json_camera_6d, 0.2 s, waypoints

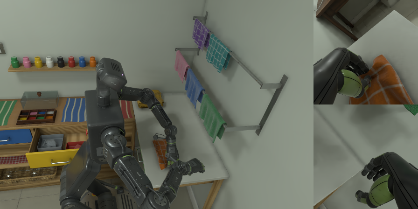R 205 371 1287, 16 65 74, 78 -55 32, 35, tips 15 22 124, 21 71 125, 4 71 125, -13 73 122, -28 75 109. L 75 383 1500, -10 76 64, -19 -65 74, 1, tips 17 -45 119, 21 -59 123, 4 -62 123, -13 -63 122, -27 -65 109. Base. Camera 1383, 10 -79 -60
{"right": {"position": [0.205, 0.371, 1.287], "rotation": [-0.610, -0.522, 0.596, 0.776, -0.547, 0.315], "gripper": 0.035, "thumb": [0.015, 0.022, 0.124], "index": [0.021, 0.071, 0.125], "middle": [0.004, 0.071, 0.125], "ring": [-0.013, 0.073, 0.122], "little": [-0.028, 0.075, 0.109]}, "left": {"position": [0.075, 0.383, 1.500], "rotation": [-0.976, 0.050, -0.214, -0.194, -0.648, 0.736], "gripper": 0.001, "thumb": [0.017, -0.045, 0.119], "index": [0.021, -0.059, 0.123], "middle": [0.004, -0.062, 0.123], "ring": [-0.013, -0.063, 0.122], "little": [-0.027, -0.065, 0.109]}, "base": [0.000, 0.000, 0.000]}

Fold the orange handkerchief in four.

{"right": {"position": [0.206, 0.371, 1.287], "rotation": [-0.610, -0.522, 0.596, 0.776, -0.546, 0.315], "gripper": 0.035, "thumb": [0.015, 0.021, 0.124], "index": [0.021, 0.071, 0.125], "middle": [0.004, 0.071, 0.125], "ring": [-0.013, 0.072, 0.122], "little": [-0.028, 0.075, 0.109]}, "left": {"position": [0.074, 0.383, 1.504], "rotation": [-0.976, 0.050, -0.213, -0.194, -0.649, 0.735], "gripper": 0.001, "thumb": [0.017, -0.048, 0.118], "index": [0.021, -0.056, 0.122], "middle": [0.004, -0.059, 0.123], "ring": [-0.013, -0.060, 0.122], "little": [-0.027, -0.063, 0.109]}, "base": [0.000, 0.000, 0.000]}
